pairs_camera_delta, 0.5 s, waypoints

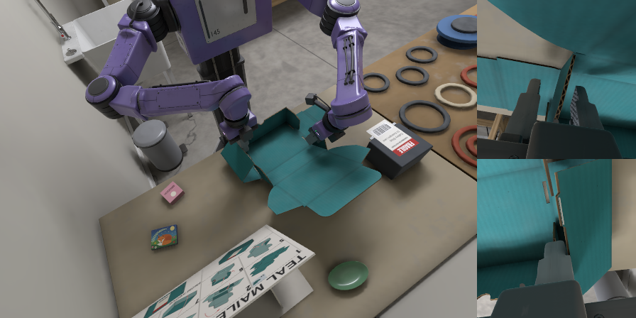R 17 -38 713, 16 54 82, -83 53 -19, 0. L 248 -73 736, -8 22 97, -83 53 -19, 36. Base. Camera 653, -15 -54 -83

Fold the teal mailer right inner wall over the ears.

R: position x=+0 y=+1 z=+3 rotation rx=+0.1 ry=+0.0 rz=-0.1 grip=+1 | L: position x=+2 y=+2 z=-1 rotation rx=+3.3 ry=-2.4 rz=+0.9 grip=-35 | base forward=+0 left=+0 turn_left=+0.0
